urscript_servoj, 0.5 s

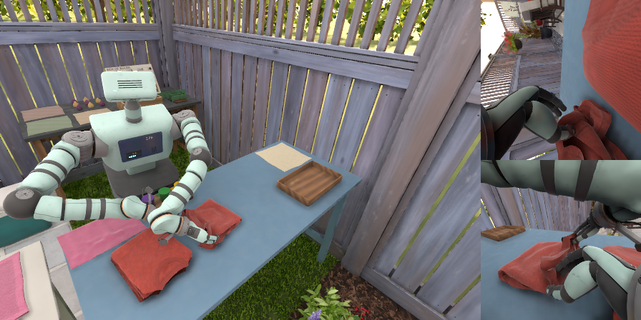R joints 89 57 -93 120 18 -23 142, 461 27 55, -26 74 -62, 95 32 -1, 28, tips 13 19 104, 18 60 105, 3 59 105. L joints 103 11 -92 53 105 -142 122, 615 80 55, -24 70 -67, -93 -36 -5, 28, tips 12 -19 104, 18 -60 105, 3 -59 105. Torso joints 140. Base. Camera 1154 -205 775, -68 51 -53, 58 81 4
servoj([1.5482, 0.9987, -1.6222, 2.0985, 0.3150, -0.4031, 2.4710]) # right
rq_move(166) # right
set_thumb([0.013, 0.019, 0.104]) # right
set_index([0.018, 0.060, 0.105]) # right
set_middle([0.003, 0.059, 0.105]) # right
servoj([1.7909, 0.1983, -1.6067, 0.9242, 1.8262, -2.4700, 2.1222]) # left
rq_move(167) # left
set_thumb([0.012, -0.019, 0.104]) # left
set_index([0.018, -0.060, 0.105]) # left
set_middle([0.003, -0.059, 0.105]) # left
set_torso([0.140])
set_base([0.000, 0.000, 0.0000])

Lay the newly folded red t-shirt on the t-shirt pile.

servoj([1.5699, 1.0207, -1.6343, 2.1110, 0.3258, -0.4003, 2.4607]) # right
rq_move(171) # right
servoj([1.8001, 0.1848, -1.5936, 0.8987, 1.8213, -2.4622, 2.1016]) # left
rq_move(171) # left
set_thumb([0.013, -0.019, 0.104]) # left
set_index([0.018, -0.059, 0.105]) # left
